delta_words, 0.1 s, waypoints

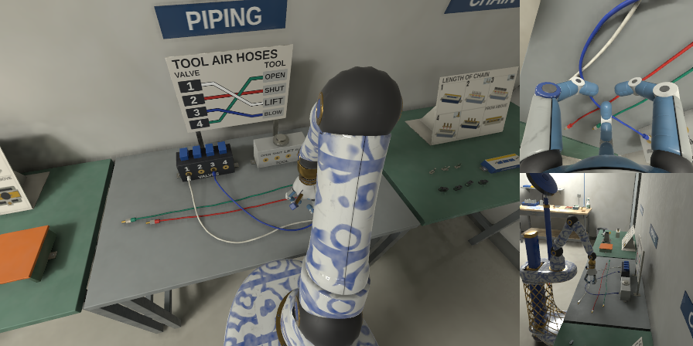R 159 683 441, 9 99 5, -43 -1 90, 27, tips 0 -21 133, 18 11 133, -19 11 133. Base. Camera 1605, 0 76 65, 100 0 0

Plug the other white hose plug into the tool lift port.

R right 103 down 17 near 20 tipnear 1 cw 16 tipleft 2 open 1t500500500i500500500m500500500 B500500499
